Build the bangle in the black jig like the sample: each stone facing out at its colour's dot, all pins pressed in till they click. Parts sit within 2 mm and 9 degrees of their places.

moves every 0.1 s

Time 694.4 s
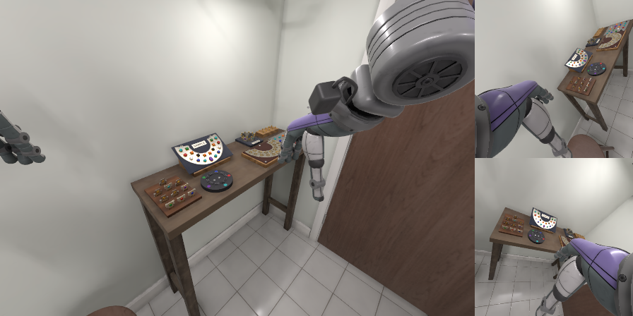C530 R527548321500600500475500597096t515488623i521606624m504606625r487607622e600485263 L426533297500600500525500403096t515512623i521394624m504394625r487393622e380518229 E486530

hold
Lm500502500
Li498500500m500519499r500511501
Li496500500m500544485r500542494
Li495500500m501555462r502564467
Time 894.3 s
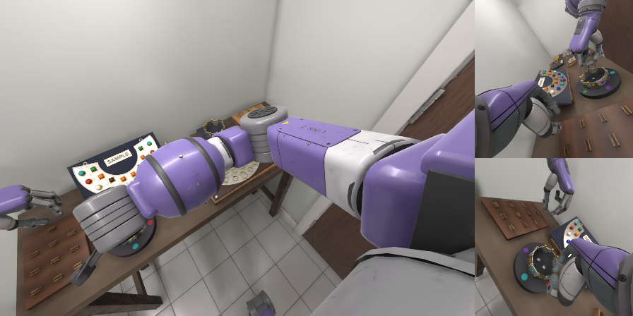C552 R438613290512599508417506555000t518536606i519554608m506544565r489542558e513565318 L385608292512598516440520422015t515469624i524439625m506438625r490460566e387551201 E466552

R500506501
R500506501
R500506500
hold
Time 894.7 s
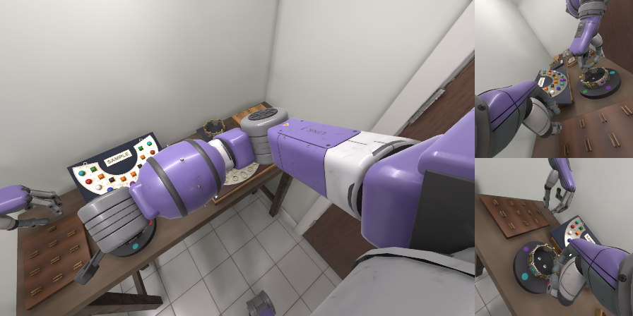C552 R437615290512599508417505555000t518536606i519554608m506544565r489542558e514566318 L385608292512598516440520422015t515469624i524439625m506438625r490460566e387551201 E466552

hold
R500499500
hold
R500499500
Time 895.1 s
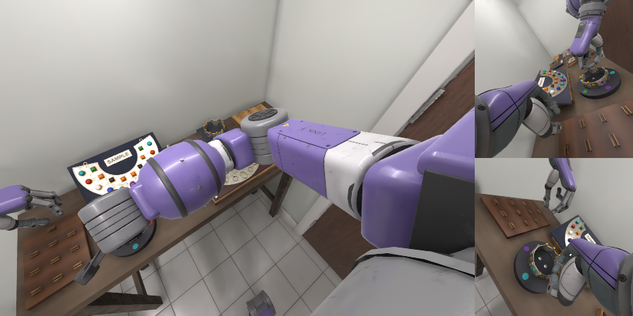C552 R437615290512599508417506555000t518536606i519554608m506544565r489542558e514566318 L385608292512598516440520422015t515469624i524439625m506438625r490460566e387551201 E466552

hold
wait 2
Rt500501500i500498499
Rt500500499i500499500
Rt500499500i500501500
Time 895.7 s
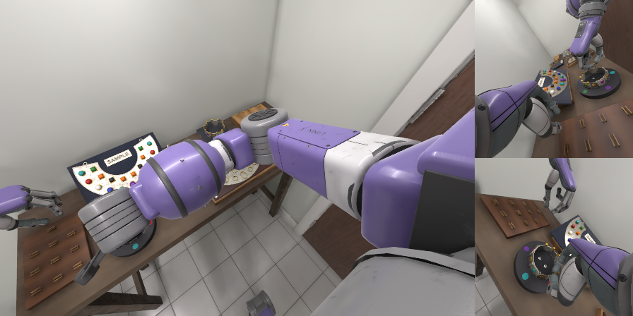C552 R437615290512599508417506555000t518536606i519554608m506544565r489542558e514566318 L385608292512598516440520422015t515469624i524439625m506438625r490460566e387551201 E466552

Rt500498500i500502500
Rt500498500i500503500
Rt500498500
Rt500499500i499504500m500500502r500499502
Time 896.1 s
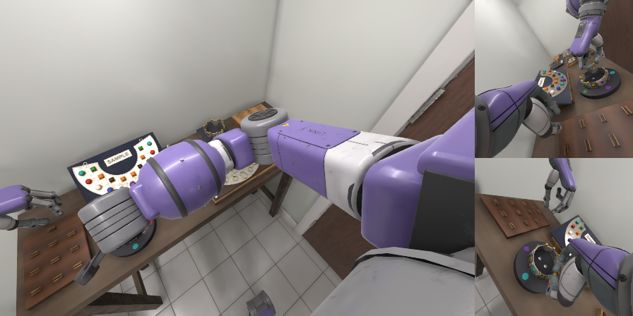C552 R437615290512599508417506555002t518534606i519557608m506544565r489542558e514566318 L385608292512598516440520422015t515469624i524439625m506438625r490460566e387551201 E466552

Rt500501500m500499505r500499504
R500498500497500501500m500500506r500499505
R500493500490501505500m500501504r501499505
R501492500489501506500m500501503
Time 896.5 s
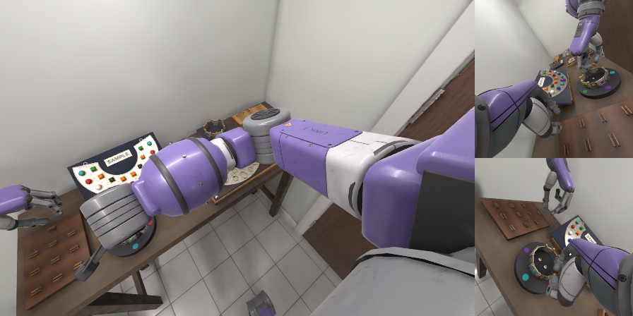C552 R437614290509600502417507555003t518534606i518560608m506544570r490541563e516566319 L385608292512598516440520422015t515469624i524439625m506438625r490460566e387551201 E466552

R501495501493500504500m500500502r500500502
R500498500498500501500m500500502r500500501
Rm500500502r500500501
hold
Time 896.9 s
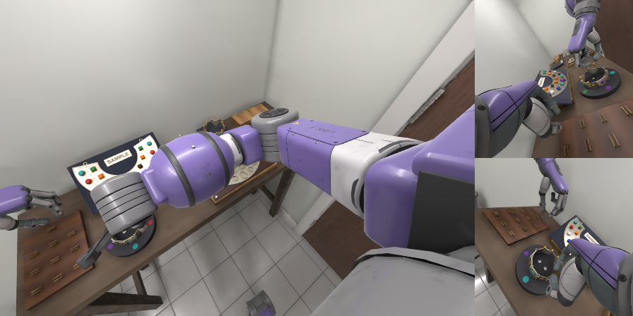C552 R437613290506600496417507555003t518534606i518560608m506544573r490540565e519567319 L385608292512598516440520422015t515469624i524439625m506438625r490460566e387551201 E466552

Rm500499501
Rt500504500i501495499m500499501
hold
Ri501495500
Rt500502500i500495500
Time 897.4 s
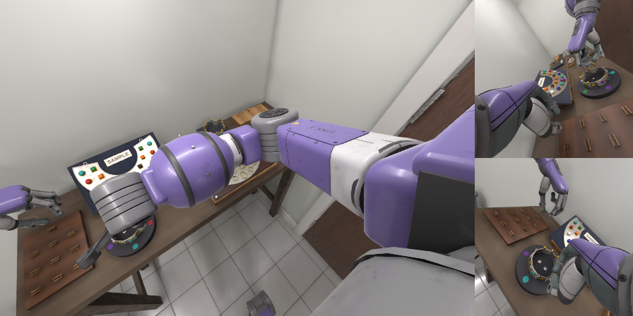C552 R437613290506600496417507555000t518538606i519556608m506543574r490540566e519566319 L385608292512598516440520422015t515469624i524439625m506438625r490460566e387551201 E466552

hold
Rt500501500i500496500
R500501500t499503500i500498500
R500503500t499504500
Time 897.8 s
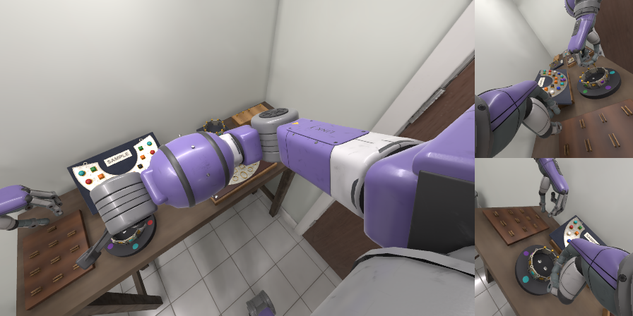C552 R437613290506600496417507555000t518539607i519552608m507543574r490540566e519567319 L385608292512598516440520422015t515469624i524439625m506438625r490460566e387551201 E466552

R500504500t500500499
R501504500t501502498i501497498m500500499r500500499
R501506500t502510493i502489493m500500497r500500497
R501509500t503519487i504482486
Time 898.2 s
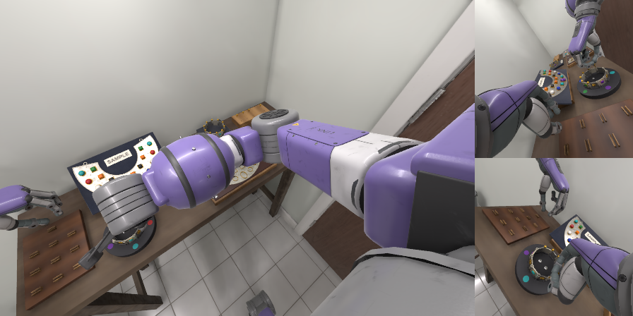C552 R437614290506600497417507555000t517540606i520551607m507543573r490540565e519567319 L385608292512598516440520422015t515469624i524439625m506438625r490460566e387551201 E466552

R501510499t504523483i505479483m500500497r500500497
R502511499m500500497r500500497
R502511500t504523484m500500497
Rm500500497r500500497
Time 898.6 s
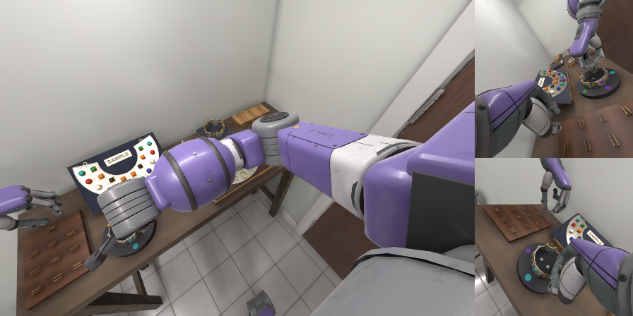C552 R437617290506600497417507555000t517540605i520550607m507543569r490540561e520568319 L385608292512598516440520422015t515469624i524439625m506438625r490460566e387551201 E466552

R501506501500500500500m500500497
Rm500500497r500501497
Rm500500497
R501504500t504521486i504482486m500500499
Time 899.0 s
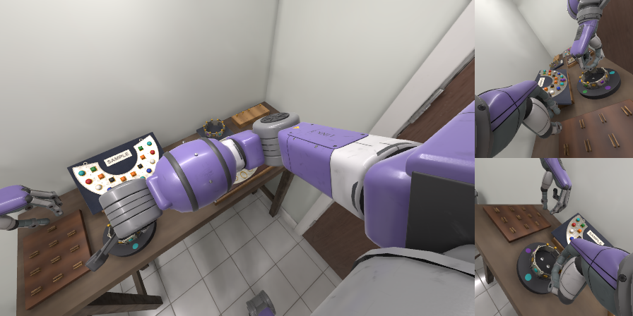C552 R437617290505600497417506555000t517540605i520550607m507543565r490541558e520569319 L385608292512598516440520422015t515469624i524439625m506438625r490460566e387552201 E466552

R500501500t502510493i502493494m500500502r500499503
R500500500500500500500t501498500i499506500m500500505r500499506
Rt500492501i498511501
R501494501t500492502r500500506
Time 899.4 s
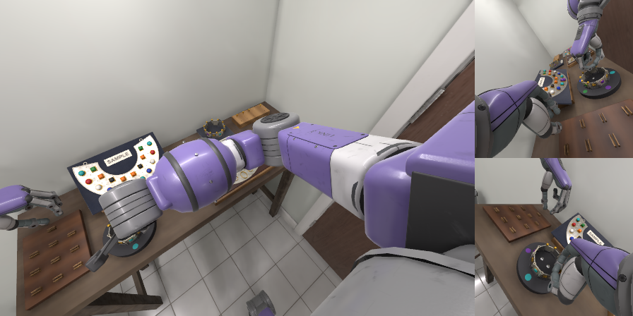C552 R438617290505600497417506555000t518539605i519555606m507543569r490540562e520569318 L385608292512598516440520422015t515469624i524439625m506438625r490460566e387551201 E466552

R501484502t500494501m500500502
R507473512500501500500m500500502e505484511
R516466526500503500500e517477517
R526468541501506500500m499500502e531477520
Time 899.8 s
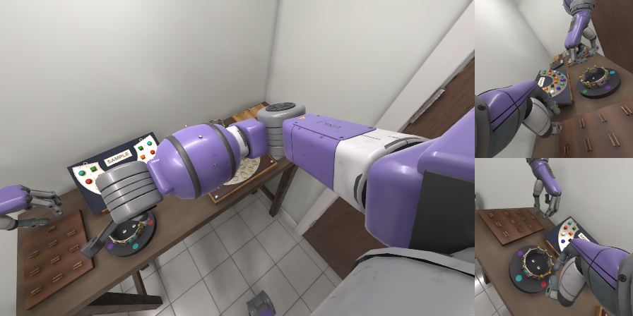C552 R441607294505600497418506556004t518533606i518561608m507543571r490540566e523563323 L385608292512598516440520422015t515469624i524439625m506438625r490460566e387551201 E466552

R533477552501509499500m499500502e542481517
R536489556501512499500m500500502e546486512
R536495558502515499500m500500502e545487508
R537500557502517499500e541490504
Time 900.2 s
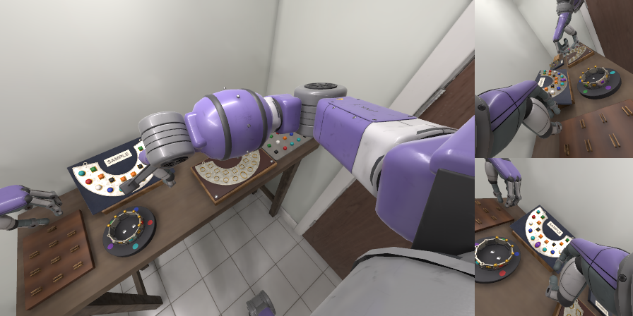C552 R454601316505600498428505569004t518533606i518561608m506543573r490540566e541557328 L385608292512598516440520422015t515469624i524439625m506438625r490460566e387551201 E466552

R536501556502519499500e535491502
R534500555503520499500e530492500
R534500554503520498500e524492499
R534500554502521498500e520492499
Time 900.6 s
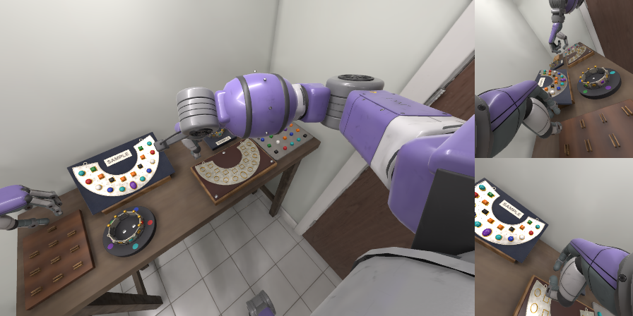C552 R469601339506600499449504586004t518533606i518561608m506543574r490540566e554553328 L385608292512598516440520422015t515469624i524439625m506438625r490460566e387551201 E466552

R535501555502522498500e517493499
R534500554503521498500e512494499
R534500555503521497500e509494500
R535500556502521497500e505495500
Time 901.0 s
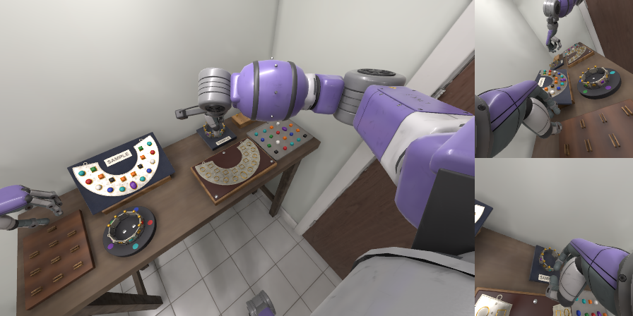C552 R483601362509600500478502597004t518533606i518561608m506543574r490540566e560550328 L385608292512598516440520422015t515469624i524439625m506438625r490460566e387551201 E466552

R534500555501520498500e502495501
R535500556502519498500e498495502
R536501558502517498500
R536503558502514498500
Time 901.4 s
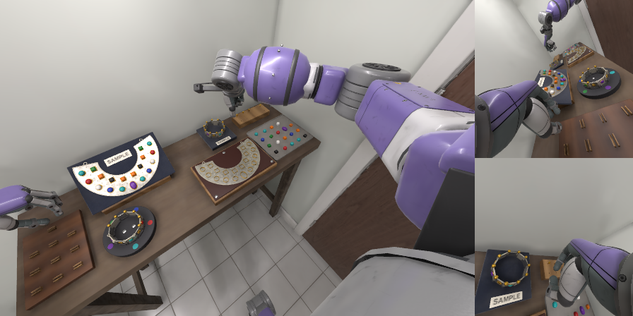C552 R497601385512599498504501600004t518533606i518561608m506543574r490540566e560548329 L385608292512598516440520422015t515469624i524439625m506438625r490460566e387551201 E466552

R537510559501513498500
R532520551501509499500
R525530541501505499500
R515531525501502499500
